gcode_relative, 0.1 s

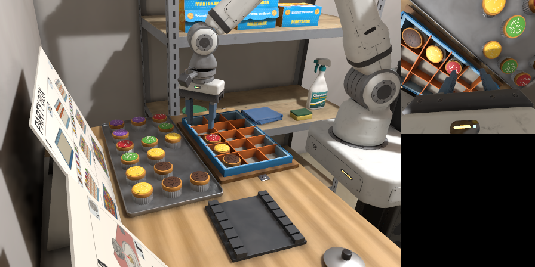R 527 -76 853, 0 -1 -100, 78 -63 0, 53. Base. Camera 760 723 1250, -25 -85 -46, -96 27 2

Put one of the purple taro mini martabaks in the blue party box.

G91 G1 X18.6 Y-15.8 Z1.3
